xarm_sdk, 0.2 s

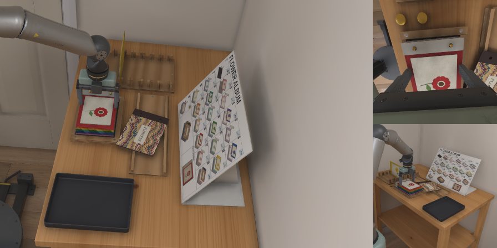R 489 213 53, 0 0 -100, 100 1 0, 105. Camera 633 -842 1093, 10 69 -72, 99 -1 13
arm.set_servo_cartesian([489.3, 213.0, 53.5, 179.7, 0.0, 90.5])
arm.set_gripper_position(808)

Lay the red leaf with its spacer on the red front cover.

arm.set_servo_cartesian([489.3, 212.8, 53.3, 179.7, -0.1, 90.6])
arm.set_gripper_position(661)
